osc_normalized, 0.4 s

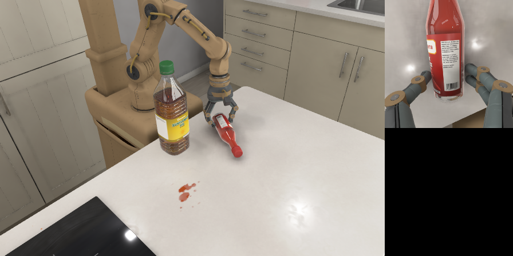R 369 62 934, 11 -7 -99, -52 -86 0, 45, tips 0 -31 122, 10 28 122, -10 30 123. Camera 894 -547 1516, -59 54 -60, 70 71 -5

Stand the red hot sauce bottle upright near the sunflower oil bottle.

[0.110, -0.060, -0.014, 0.224, 0.376, 0.014, -0.09, 0.000, -0.023, 0.000, 0.000, 0.022, 0.003, 0.000, 0.014, 0.000]
